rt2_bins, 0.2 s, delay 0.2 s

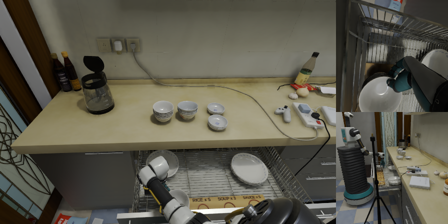R 360 -293 653, -61 -28 -74, 67 31 -67, 10, tips 15 34 124, 21 59 124, 4 60 124, -12 55 121, -27 59 110. Base. Head -38 37. Camera 71 -56 1488, 62 -49 -62, -61 -79 1

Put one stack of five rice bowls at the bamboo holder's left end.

0 128 128 128 128 128 128 255 128 128 128 128 128 128 128 128 128 128 128 128 128 128 128 128 128 128 128 128
